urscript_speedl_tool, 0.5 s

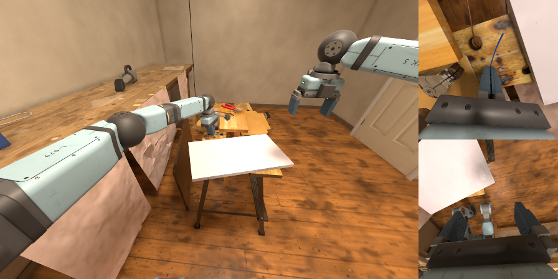R 331 192 435, 0 100 0, 100 0 -9, 94. L 11 422 664, 13 99 -2, -51 5 -86, 1. Camera 1223, 0 58 81, 100 0 0

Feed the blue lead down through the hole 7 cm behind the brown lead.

speedl(in_tool([0.000, -0.001, 0.000, 0.00, 0.00, 0.00]), a=5) # right
rq_move(0) # right
speedl(in_tool([0.014, 0.002, 0.012, 0.00, -0.21, 0.10]), a=5) # left
rq_move(221) # left
